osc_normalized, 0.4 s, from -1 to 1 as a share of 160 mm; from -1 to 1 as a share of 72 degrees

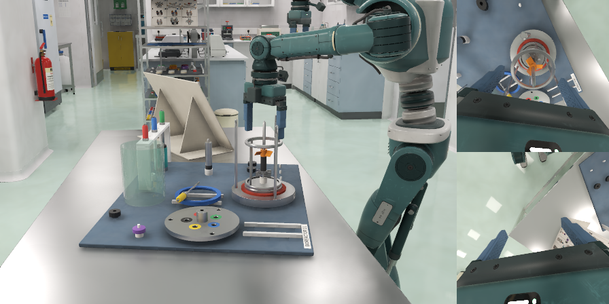R 407 -88 378, 0 0 -100, 0 100 0, 110. L 276 500 194, 0 0 -100, -92 40 0, 110. Base. Camera -219 1592 474, 46 -84 -27, -88 -48 0

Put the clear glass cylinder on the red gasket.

[0.000, 0.000, 0.000, 0.000, 0.000, 0.000, -1.00, 0.000, -0.001, 0.301, 0.000, 0.000, 0.000, -1.00, 0.000, 0.000, 0.000]
